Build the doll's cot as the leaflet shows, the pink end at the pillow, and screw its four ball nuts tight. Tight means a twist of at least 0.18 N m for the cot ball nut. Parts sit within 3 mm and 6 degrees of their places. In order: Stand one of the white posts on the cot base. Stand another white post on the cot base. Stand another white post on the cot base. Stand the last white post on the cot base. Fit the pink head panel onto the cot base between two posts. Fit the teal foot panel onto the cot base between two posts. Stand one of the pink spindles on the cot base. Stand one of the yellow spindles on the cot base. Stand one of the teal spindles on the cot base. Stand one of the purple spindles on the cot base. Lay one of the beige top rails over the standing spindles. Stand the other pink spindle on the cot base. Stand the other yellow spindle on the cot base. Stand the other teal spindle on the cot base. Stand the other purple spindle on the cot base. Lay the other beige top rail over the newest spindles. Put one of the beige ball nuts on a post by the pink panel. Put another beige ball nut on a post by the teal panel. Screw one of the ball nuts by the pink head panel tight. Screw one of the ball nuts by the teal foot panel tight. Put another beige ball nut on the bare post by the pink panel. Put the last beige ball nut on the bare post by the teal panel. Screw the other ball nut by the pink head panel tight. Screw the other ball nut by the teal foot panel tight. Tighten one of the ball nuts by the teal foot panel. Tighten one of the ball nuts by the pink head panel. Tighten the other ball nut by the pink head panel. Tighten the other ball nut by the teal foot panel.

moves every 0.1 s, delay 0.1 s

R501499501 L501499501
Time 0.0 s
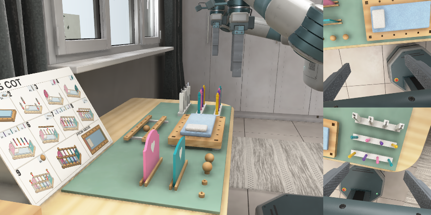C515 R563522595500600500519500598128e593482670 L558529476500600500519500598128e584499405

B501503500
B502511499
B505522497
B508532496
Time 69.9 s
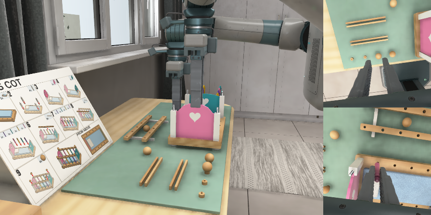C515 R514564494500600500525500597012e546491573 L523543433500600500525500597026e534470349

hold
hold
R502503501
R503507501
R503510502
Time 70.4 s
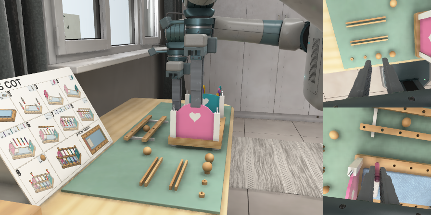C515 R514565495500600500525500597012e547491573 L523543433500600500525500597026e534470349

R503510501
R502510501
R502509500
R501507501
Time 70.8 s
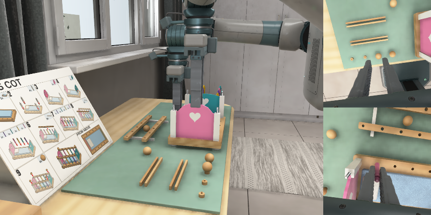C515 R514568495500600499525501597012e547493574 L523543433500600500525500597026e534470349

hold
hold
hold
R501501501500500500518
hold
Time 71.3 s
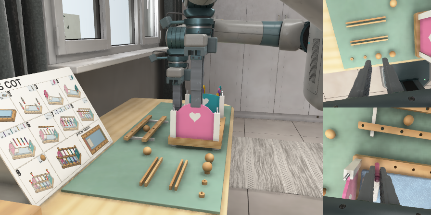C515 R514569495500600499525501597012e546495574 L523543433500600500525500597026e534470349

hold
hold
R501494500
R502485500
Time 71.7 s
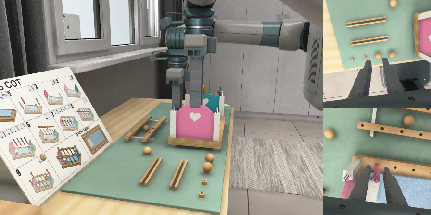C515 R514570495500600500525500597030e546495574 L523543433500600500525500597026e534470349

R501469500
R501449500
R502436503
R504432508
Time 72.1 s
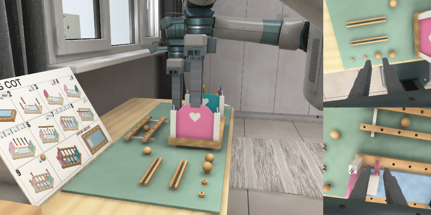C515 R514560495500600500525500597030e547490574 L523543433500600500525500597026e534470349

R509443522
R515461541e522478532
R521479559500500500504
R525491572
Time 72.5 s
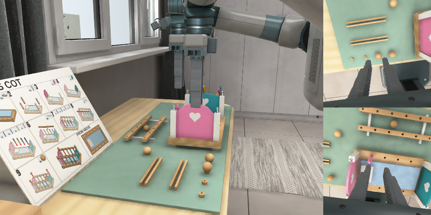C515 R517543503500600500525501597031e551480578 L523543433500600500525500597026e534470349

R528497579
R529500581e550508563
R529501582e555509561
R529502582501500499500e559510558
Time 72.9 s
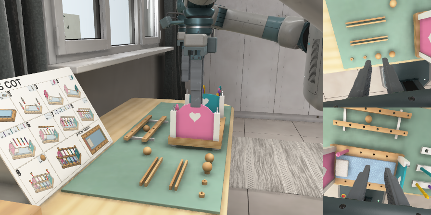C515 R525542527499600499525501597034e565480599 L523543433500600500525500597026e534470349

R529502583501500499503e562510553
R529502582
R529501582501500499497
R529501582
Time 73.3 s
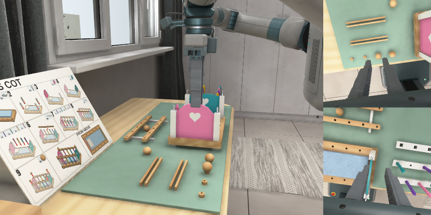C515 R533542554499600499525501597037e585483617 L523543433500600500525500597026e534470349

R529501582
R529501582e566514529
R529501582e565512524
R529501582e562510519
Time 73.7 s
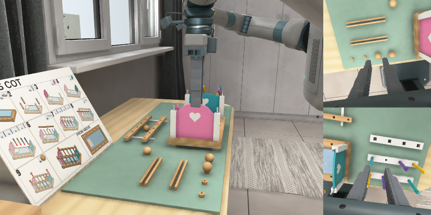C515 R542543580500600499524501597034e607488629 L523543433500600500525500597026e534470349

R529502580501500500504e559511515
R528504577e553511511
R523514564501500500497
R517530546
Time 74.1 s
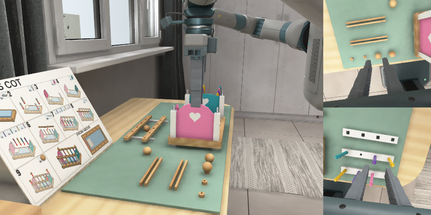C515 R551544606500600499524501597038e627492635 L523543433500600500525500597026e534470349

R510540527
R505539513
R502529505
R502516501
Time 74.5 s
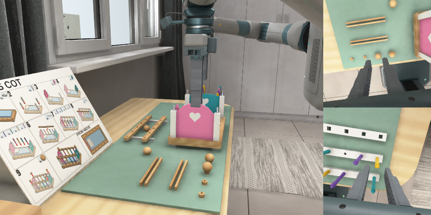C515 R554556615500600500524500597035e635497637 L523543433500600500525500597026e534470349

hold
hold
hold
hold
hold
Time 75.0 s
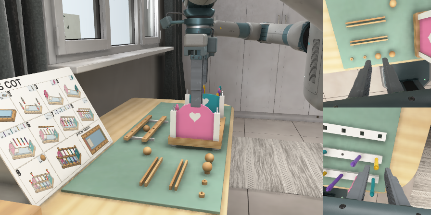C515 R554559616500600500525500597035e636498637 L523543433500600500525500597026e534470349

hold
R500498497
hold
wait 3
R500506499
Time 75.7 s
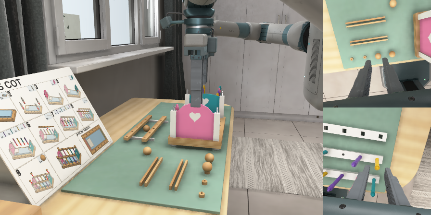C515 R554559615500600500524500597035e636498637 L523543433500600500525500597026e534470349

R500515499
R501528499
R501537500
R502537500
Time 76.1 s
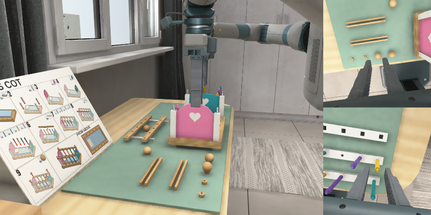C515 R553563615500600500524500597035e636499637 L523543433500600500525500597026e534470349

R501530500
R501518499
hold
hold
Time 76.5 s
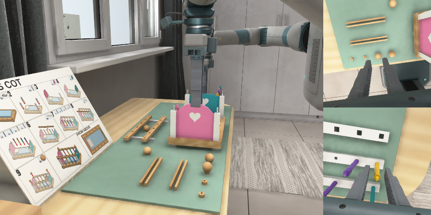C515 R554573615500600500525500597035e636502637 L523543433500600500525500597026e534470349

R501500500500500500465
hold
hold
R500499499
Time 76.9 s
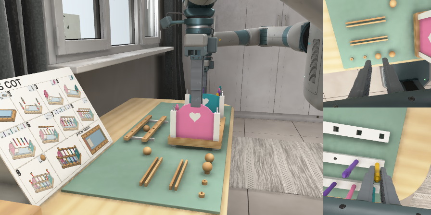C515 R554574615500600500524500597012e636502637 L523543433500600500525500597026e534470349

hold
hold
R501490499
R501479499e500492499
R501458499e500487500
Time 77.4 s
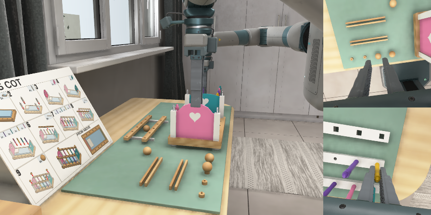C515 R554574615500600500524500597012e636502637 L523543433500600500525500597026e534470349

R500440498e496481499
R498429492
R495428482
R488441463
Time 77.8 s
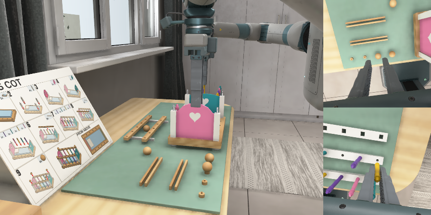C515 R553558615500600500525500597012e636497637 L523543433500600500525500597026e534470349

R482458444
R477473430
R475483422e442484486
R474489419e439483482
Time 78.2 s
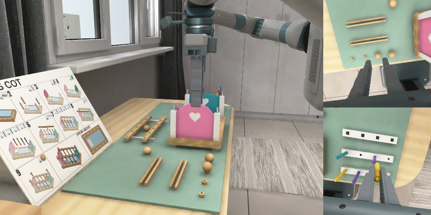C515 R548542600500600500525500597012e624491635 L523543433500600500525500597026e534470349

R474491418e436482477
R474492418e434483472
R473492417e432485467
R473492417e432483461
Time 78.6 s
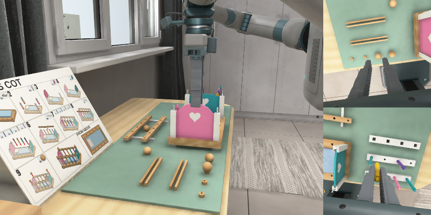C515 R540539574500600501525499597012e604485628 L523543433500600500525500597026e534470349

R473492417
R474492417
R474492417
R474491418499500501500e441487443
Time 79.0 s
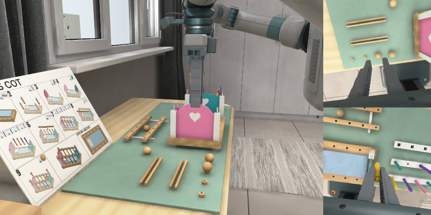C515 R531537548501600501525499597012e582480614 L523543433500600500525500597026e534470349

R474493419e445488440
R475500423e451492441
R478511430
R484531448
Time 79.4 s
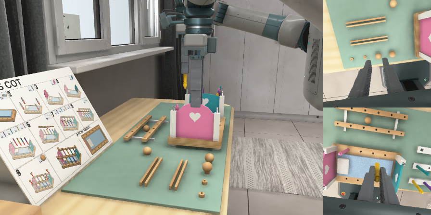C515 R522535522501600500525499597012e563475595 L523543433500600500525500597026e534470349

R490548467
R495561484
R498564494
R500556499e495532501
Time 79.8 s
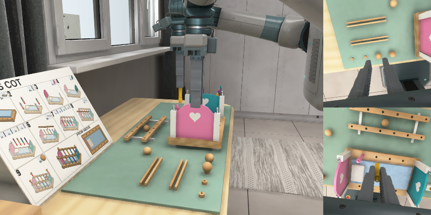C515 R517547508501600500525500597012e554482584 L523543433500600500525500597026e534470349

R502542500
R502525501
hold
R501504501
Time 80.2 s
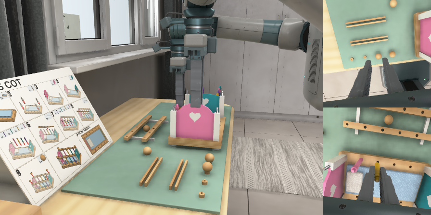C515 R517563507500600500524500597012e553490584 L523543433500600500525500597026e534470349

R501501501
hold
hold
hold
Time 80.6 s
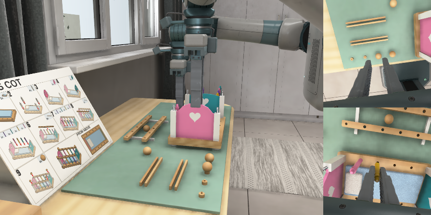C515 R517564507500600500525500597012e553491585 L523543433500600500525500597026e534470349

hold
R502499501
R502499502
hold
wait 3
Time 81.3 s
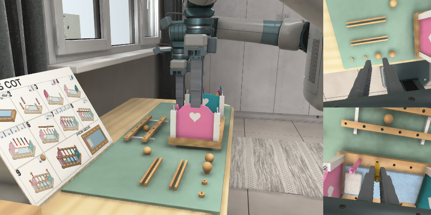C515 R517564508500600500525500597012e553491585 L523543433500600500525500597026e534470349

R501503501
R501507501
R501510501
R501510501
R501510500
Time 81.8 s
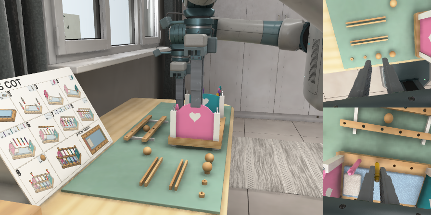C515 R517567508500600500525500597012e553492585 L523543433500600500525500597026e534470349

R501510500
hold
R501504501
hold
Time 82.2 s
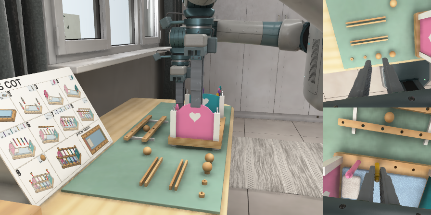C515 R517569508500600500525500597012e552494585 L523543433500600500525500597026e534470349

hold
R501501501500500500518
hold
hold
hold
